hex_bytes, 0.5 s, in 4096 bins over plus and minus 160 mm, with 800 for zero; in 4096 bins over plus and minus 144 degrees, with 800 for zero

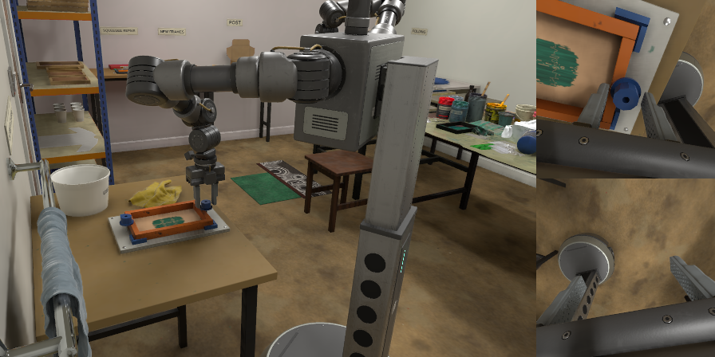R 232 301 1770, 0 100 0, 49 0 87, 110. L -169 583 1224, 0 100 0, 86 0 50, 44. Base. Camera 643, 2 37 93, 100 -4 0

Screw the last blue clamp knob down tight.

8008008008008008000008008008008027FEA1BFFF800800800
